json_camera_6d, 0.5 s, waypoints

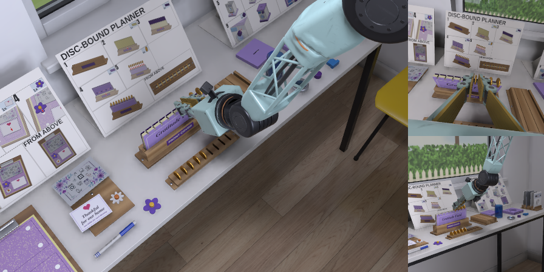R -59 -92 1355, -51 -13 85, 74 -57 36, 13. Camera 1186, -6 -59 -80
{"arm": {"position": [-0.059, -0.092, 1.355], "rotation": [-0.440, -0.811, -0.387, 0.737, -0.572, 0.360], "gripper": 0.013}}

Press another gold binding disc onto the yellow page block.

{"arm": {"position": [-0.012, 0.001, 1.353], "rotation": [-0.448, -0.815, -0.367, 0.736, -0.569, 0.367], "gripper": 0.013}}
